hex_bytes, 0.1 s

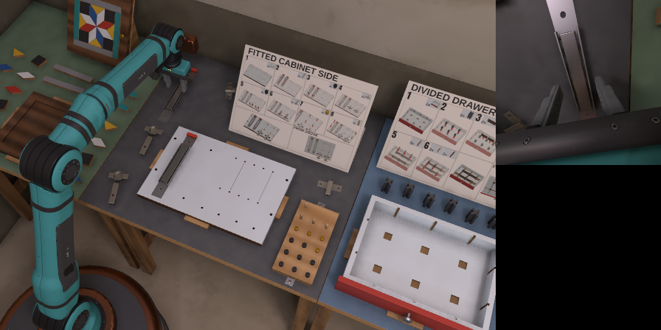R -256 1372 1154, 0 100 0, -93 0 37, 49. Camera 1425, -1 85 52, 100 1 0

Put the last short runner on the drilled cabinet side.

8008018698008008008D3
